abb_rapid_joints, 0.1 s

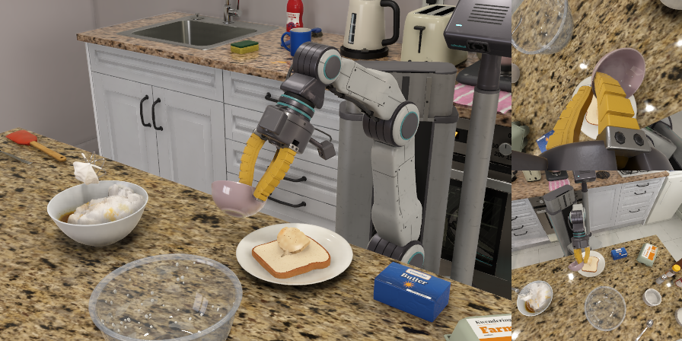R joints 40 3 59 80 12, 378 -268 130, 47 -39 -79, -76 -64 -13, 9. Torso joints 147. Camera 1307 -122 601, -90 -14 -41, -14 99 -2
MoveAbsJ [40.0,2.8,59.1,80.5,12.2], vmax, fine, tool0;
g_MoveTo 9.2;
Set_torso [146.9];

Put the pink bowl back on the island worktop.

MoveAbsJ [42.6,4.0,58.1,82.1,-5.2], vmax, fine, tool0;
g_MoveTo 3.3;
